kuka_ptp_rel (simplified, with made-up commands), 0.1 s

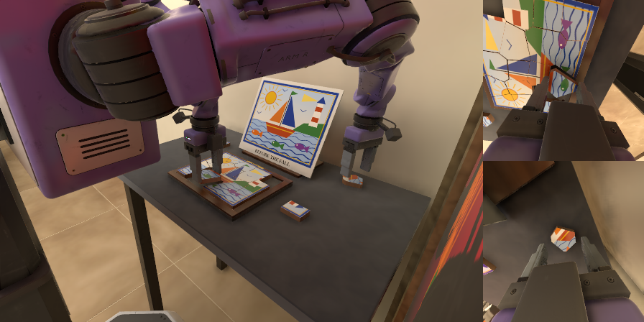R joints 107 34 40 64 -36 -74 -34, 616 -332 846, -1 -1 -100, 94 -33 0, 68. L joints 111 0 61 112 -60 -67 30, 308 -63 851, 0 0 -100, -100 4 0, 55. Torso joints 731. Base. Camera -75 -531 1179, 66 60 -44, 68 -73 2

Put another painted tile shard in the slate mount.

R: PTP_REL {A1 -0.10, A2 -0.05, A3 -0.02, A4 0.02, A5 -0.07, A6 0.15, A7 0.01}
L: PTP_REL {A1 -0.17, A2 -0.06, A3 -0.08, A4 -0.06, A5 -0.19, A6 0.06, A7 -0.20}
L: GRIP(45.4)
